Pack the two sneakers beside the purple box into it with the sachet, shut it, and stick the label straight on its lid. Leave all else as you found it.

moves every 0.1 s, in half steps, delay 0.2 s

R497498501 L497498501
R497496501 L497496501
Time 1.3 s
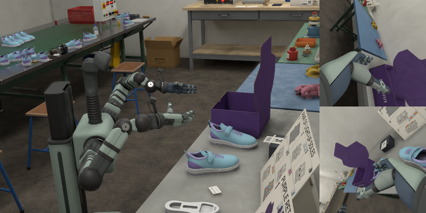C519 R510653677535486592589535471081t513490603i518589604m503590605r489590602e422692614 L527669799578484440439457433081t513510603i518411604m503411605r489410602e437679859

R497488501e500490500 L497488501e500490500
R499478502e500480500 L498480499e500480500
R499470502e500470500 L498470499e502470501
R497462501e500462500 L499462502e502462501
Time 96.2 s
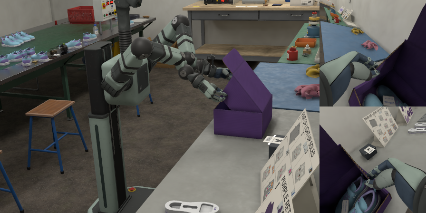C519 R561658725585547522509530405006t511524605i517542605m503544605r489541603e473595710 L585658783568537437436489424000t513467604i520456605m504456605r492464547e519592830

Rt501496499i500510501m500508500r500507500
Rt502493499i500517499m500511501r500512500
Rt502491500i500522497m500512501r500515500
Rt501490500i500522495m500512500r500515500
Rt500492500i500514498m501510500r500509499
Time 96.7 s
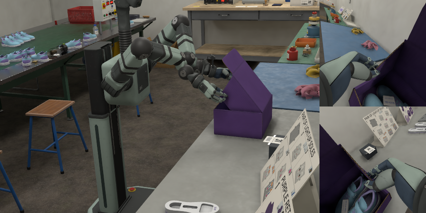C519 R561658725585547523509530405018t512520604i517550607m503551605r489548603e473595710 L585658783568537437436489424000t513467604i520456605m504456605r492464547e519592830

R499498502t500496500i500503501r500508499
Rt500499500i500497502
Rt500501500r500503500 Lt501486495i499505498
Rt500502500i500497501
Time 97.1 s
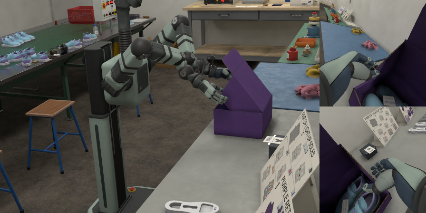C519 R561658725585547523509530405044t512511604i517570604m503564605r489563602e473595710 L585658783568537437436489424000t513467604i520456605m504456605r492464547e519592830

Rt500502500
L499500502
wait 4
R500500500
hold
hold
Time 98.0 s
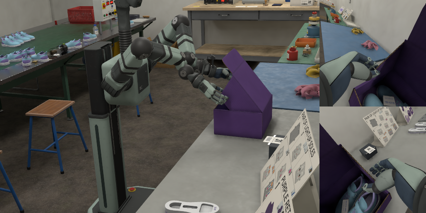C519 R561658725585547523509530405040t513512604i517565606m504565605r489566602e473595710 L585658783568537437436489424000t513467604i520456605m504456605r492464547e519592830

hold
R491496499t500498500i500503500m500503500r500503500
R483492494t500497500i500504500m500505500r500504500
R471484486t500497500m500504500
R461478480499498502500
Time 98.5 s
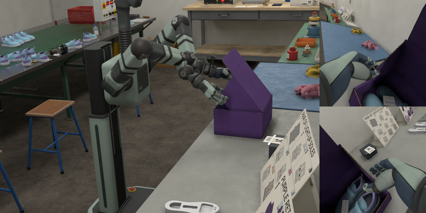C519 R560658725585547523509530405041t513512604i517566606m504566605r489567602e472595709 L585658783568537437436488424000t513467604i520456605m504456605r492464547e519592830

R458466480493490503500
R459456486488482507500e436502463 Lt500485494m501507496
R463450491483476508500
R468446491482474510500
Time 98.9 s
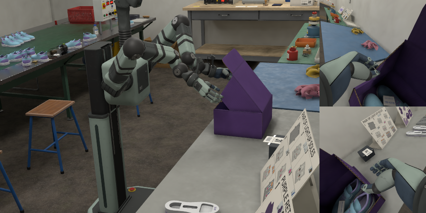C519 R553653721584548525512528405047t512510604i517569606m504570605r489570602e463593704 L585658783568537437436489424000t513467604i520456605m504456605r492464547e519592830

R475444494480472509500
R482442495480472509500
R493442496479472510500
R506440494479472510500e487508491
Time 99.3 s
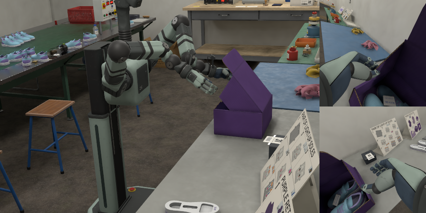C519 R546643719576557533528517406047t512510604i517569606m504570605r489570602e449594698 L585658783568537437436489424000t513467604i520456605m506456605r492464547e520592830

R518440495482472510500e505510492
R527438496482472510500e514498504
R534438498479472510500e521484518
R539436499477472509500
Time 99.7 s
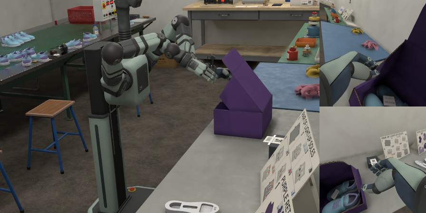C519 R547631717564567538546507411047t512510604i517569606m504570605r489570602e444596695 L585658783568537437436488424000t513467604i520456605m506456605r492464547e520592830

R543440504480472509500
R542448508480472509500
R546458520480474509500
R550468532481474507500
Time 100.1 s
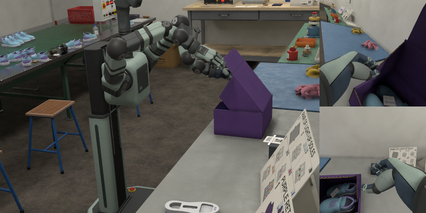C519 R555618717550577539563498423047t512510604i517569606m504570605r489570602e450591701 L585658783568537437436488424000t513467604i520456605m506456605r492464547e519592830

R556484553481474507500
R559500567481476507500
R563510579483478508500
R563514583484478506500
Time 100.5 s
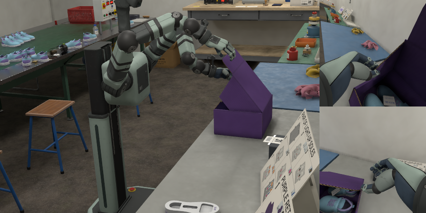C519 R565612723537585537578493437047t512510604i517569606m504570605r489570602e461587712 L585658783568537437436488424000t513467604i520456605m506456605r492464547e519592830

R560516584484478506500
R556514576484478506500 Lt501486495m498507497
R541510558488484504500
R526506538493490503500
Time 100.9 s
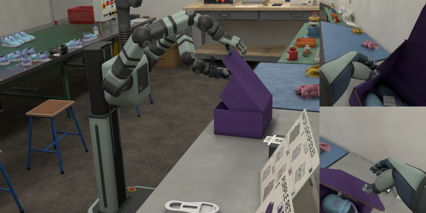C519 R579615740526591532588491452047t512510604i517569606m504570605r489570602e476586727 L585658783568537437436488424000t513467604i520456605m506456605r492464547e519592830

R511502516
R501500506500498500500
R497498501
hold
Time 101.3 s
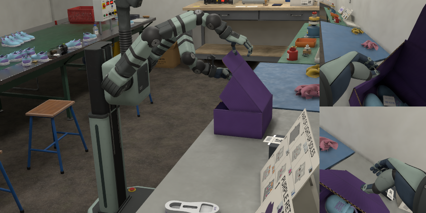C519 R585617749521594528592492461047t512510604i517569606m504570605r489570602e483589737 L585658783568537437436488424000t513467604i520456605m505456605r492464547e519592830

R497500501
R494502501
R490506501
R482512503
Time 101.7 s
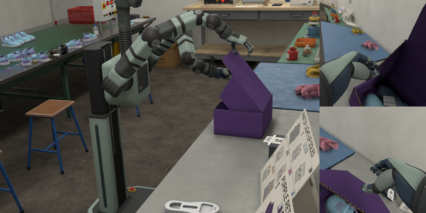C519 R585617749521594528592491461047t512510604i517569606m504570605r489570602e483589737 L585658783568537437436488424000t513467604i520456605m505456605r492464547e519592830

R476518504
R472524506
R473530509499500497500
R476536511498500496500
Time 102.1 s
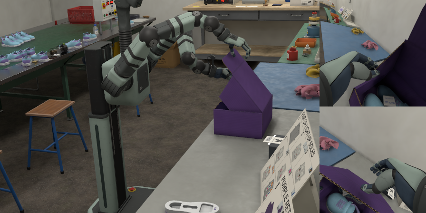C519 R582620749521594528592491461047t512510604i517569606m504570605r489570602e480588733 L585658783568537437436488424000t513467604i520456605m505456605r492464547e519592830

R481540511498500496500
R488544507498500496500t499496500
R493546503496500495500 Lt503485494
R500548500498500496500t498493501
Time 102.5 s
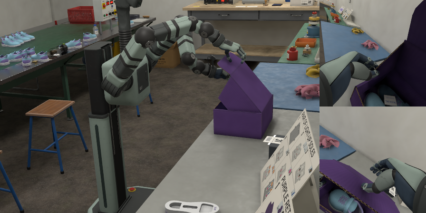C519 R578626750524593527591488461044t514513604i517569606m504570605r489570602e476587726 L585659783568538437436488424000t511467604i520456605m504456605r492464547e520592830

R508546498t497492501 Lt507485494
R514542497t497490501i500501500m500501500r500501500
R514538497499500502500t499495500i500498500m500498500r500498500
R511532498t499497500 Lt508485495m500509496
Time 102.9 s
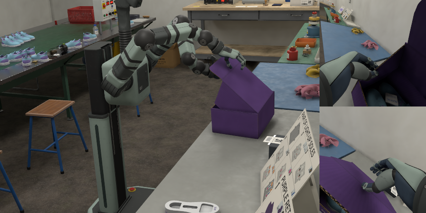C519 R578634750527593526591485461043t513514604i517569606m504570605r489570602e477589723 L585659783568537437436489424000t509467604i520457605m504455606r492464547e520592830

R511528498t499499500i500499500m500499500
R511524498496500495500t499501500i500497500m500496500r500496500
R508520498494500491500i500499500m500499500r500496500
R506516499493500488500t499508499i500493499m500496499 Lt508486494m499510494
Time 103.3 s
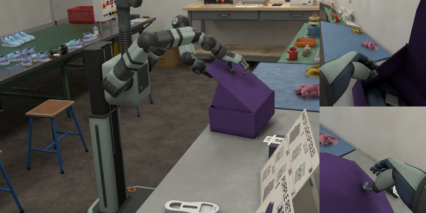C519 R581639749526593527591485461039t514516604i517568606m504568605r489568602e480591722 L585659783568537437436488424000t510466604i520457605m505455606r492464547e520592830

R503512499493500488500t500515497i500488498m500494499r500498500
R501510498494500491500t500515496i500487498m500493499
R500506500497500493500t498485503i500503501m500500501
R500504500498500496500t497476504 Lm500508496
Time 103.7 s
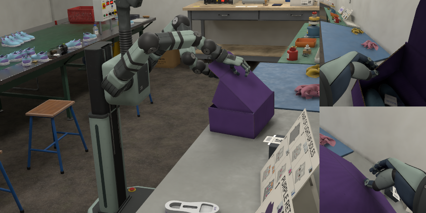C519 R583641748533591523589477461021t515528602i517560605m504564605r489564602e480592721 L585658783568537437436489424000t511467604i520457605m505455605r492464547e519592830

Rt497473504
Rt498479501
Rt498481500
Rt499495501i500497500m500498500r500499500
